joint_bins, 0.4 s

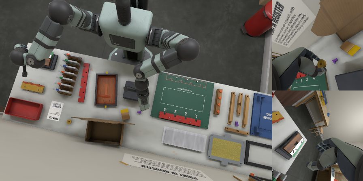R joints 160 -4 -22 100 64 -56 16, 329 -451 267, -36 5 -93, -17 -98 1, 52, tips 13 7 104, 17 72 106, 3 72 106, -10 72 102. L joints 152 23 43 129 62 -2 26, 450 190 134, -1 -1 -100, -90 -43 2, 15, tips 13 -19 105, 13 -56 105, 6 -38 53, -8 -36 47. Torso joints 635. Base. Camera 527 168 1097, -16 -3 -99, -23 97 1

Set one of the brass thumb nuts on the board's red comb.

128 128 128 128 128 128 128 166 128 128 128 128 128 128 128 128 128 128 128 128 137 193 75 120 116 161 49 0 128 123 126 128 134 126 128 128 127 128 128 128 128 128 128 128
